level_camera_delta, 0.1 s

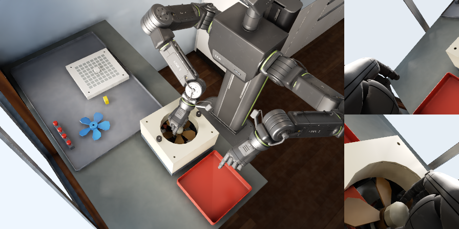R 78 1021 561, 1 100 1, -65 2 -76, 25, tips 13 13 105, 12 66 106, 5 36 62, -8 34 55, -18 33 50. L 240 849 355, 0 100 0, 88 0 47, 61, tips 13 11 103, 13 -89 104, 5 -36 63, -8 -33 56, -18 -33 50. Base. Camera 1138, 4 85 52, 100 -5 0

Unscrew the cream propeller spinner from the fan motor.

R501498500500573502501t500500500i500500500m500500500r500500500l500500500 L501500500500500500501t500500500i500500500m500500500r500500500l500500501 B500500500
